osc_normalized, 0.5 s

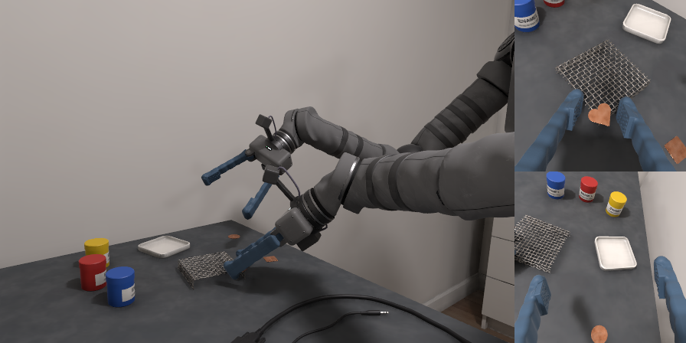R 709 41 115, 60 55 -59, 80 -47 38, 124. L 637 204 34, 75 -10 -65, -13 -99 0, 42. Camera 472 874 332, 20 -96 -19, -98 -20 1

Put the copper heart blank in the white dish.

[0.000, -0.001, 0.000, 0.000, 0.000, 0.000, -1.00, -0.001, -0.002, -0.001, 0.000, 0.000, 0.000, 0.67]
